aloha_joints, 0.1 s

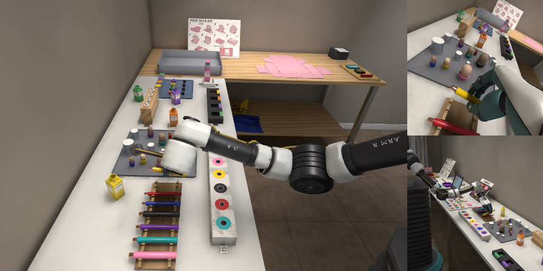R joints 34 25 72 157 88 -96, 572 -465 82, 23 -17 -96, -7 -99 15, 9, tips 15 35 124, 24 58 126, 6 60 125, -9 41 57, -21 40 52. Torso joints 375. Base. Camera 479 109 620, -3 -82 -57, -100 1 3
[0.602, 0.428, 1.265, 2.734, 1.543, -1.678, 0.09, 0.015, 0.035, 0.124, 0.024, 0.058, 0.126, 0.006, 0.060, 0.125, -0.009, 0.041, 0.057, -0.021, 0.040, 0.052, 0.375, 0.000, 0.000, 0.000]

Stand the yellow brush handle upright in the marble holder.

[0.461, 0.462, 1.453, 2.735, 1.506, -1.527, 0.00, 0.016, 0.045, 0.122, 0.023, 0.053, 0.124, 0.006, 0.056, 0.123, -0.010, 0.041, 0.057, -0.021, 0.041, 0.052, 0.375, 0.000, 0.000, 0.000]
